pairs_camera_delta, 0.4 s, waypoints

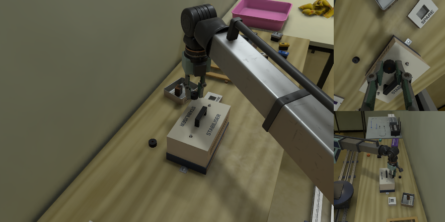R 84 -57 794, 2 74 67, 98 -14 12, 25. Camera 639, -3 -75 -67

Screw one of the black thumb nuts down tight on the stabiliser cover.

position x=+49 y=+17 z=+4 rotation rx=-0.2 ry=+1.7 rz=+1.2 grip=-25
